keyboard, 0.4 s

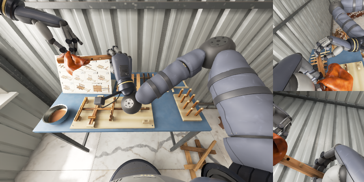R -109 181 373, -48 11 87, 15 -97 21, 12, tips 14 32 124, 23 58 125, 6 60 125, -10 43 56, -22 42 51. L -235 140 325, 21 98 -5, -89 17 -43, 0, tips 15 -39 125, 22 -51 126, 5 -49 126, -12 -46 122, -28 -88 110. Base. Camera 579, 0 73 69, 100 0 0

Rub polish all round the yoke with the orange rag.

R> d3 r7 s2 i4 q1 j2 x11 L> d43 r2 w15 k1 q2
